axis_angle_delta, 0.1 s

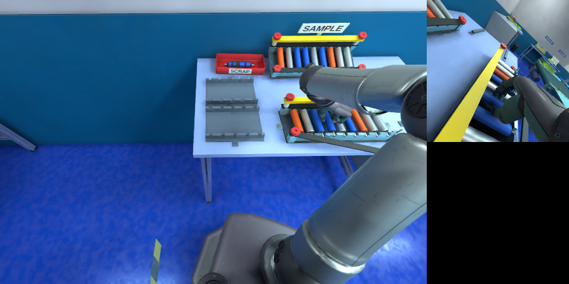R 560 -64 36, 6 -12 -99, 35 -93 13, 18, tips 15 32 124, 24 64 125, 6 64 125, -10 42 56, -22 42 51. Base. Camera 7 177 573, 50 18 -85, 34 -94 0

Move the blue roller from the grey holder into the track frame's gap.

position: -0.1 0.0 -0.3; rotation: -0.39 0.92 -0.02 0.1; gripper: 0.3; thumb: 0.0 0.5 -0.2; index: 0.0 -0.3 -0.1; middle: 0.0 -0.3 -0.1; ring: 0.0 0.0 0.0; little: 0.1 0.0 0.0
base: 0.0 0.0 0.0
